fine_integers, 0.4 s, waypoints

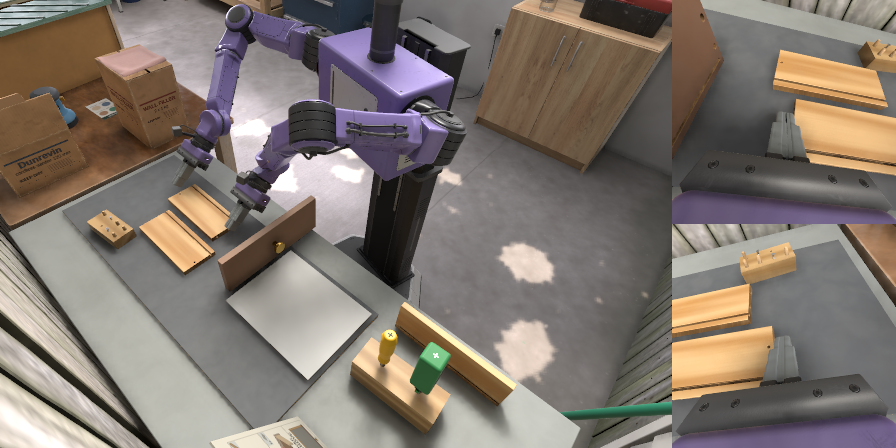R 553 -277 806, 76 20 -62, 25 -97 0, 0. L 487 -31 805, 76 20 -62, 25 -97 0, 0. Base. Camera 677 723 1624, -39 -55 -74, -84 55 4
55336,-27674,80590,-27070,-3396,-13124,0,48733,-3129,80498,-27101,-3479,-13147,0,0,0,0

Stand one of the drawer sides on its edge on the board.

54994,-26584,78949,-27070,-3390,-13134,20,49043,-4246,78933,-27117,-3476,-13164,441,-1,0,-2
